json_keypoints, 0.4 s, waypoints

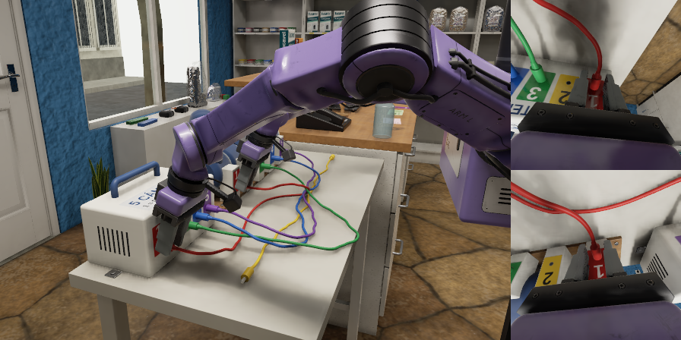R 599 -52 63, 34 -3 -94, 9 100 0, 28. L 627 289 64, 33 -3 -94, 9 100 0, 28. Base. Camera 273 877 428, 29 -90 -32, -95 -30 0
{"right": {"points": [558.5, -48.6, 175.7, 597.2, -76.1, 62.9, 601.3, -27.8, 62.9]}, "left": {"points": [586.7, 292.6, 176.8, 629.0, 313.1, 63.8, 624.6, 264.9, 63.7]}, "base": [0.0, 0.0, 0.000]}

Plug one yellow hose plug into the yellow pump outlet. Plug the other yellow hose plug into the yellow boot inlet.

{"right": {"points": [555.7, -48.4, 181.5, 594.4, -76.0, 68.7, 598.6, -27.7, 68.7]}, "left": {"points": [585.3, 292.2, 179.2, 627.8, 312.7, 66.2, 623.4, 264.5, 66.2]}, "base": [-0.3, 0.0, 0.000]}
